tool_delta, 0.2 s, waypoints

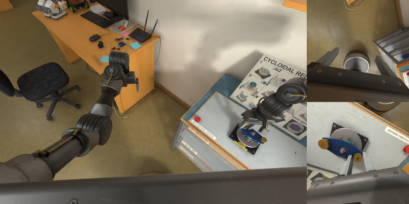R 472 663 290, 0 100 0, -99 0 13, 31. L -150 620 494, 0 100 0, 100 0 5, 110. Base. Camera 768, 0 83 55, 100 0 0

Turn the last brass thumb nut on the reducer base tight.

R500500500500500438500 L500500500
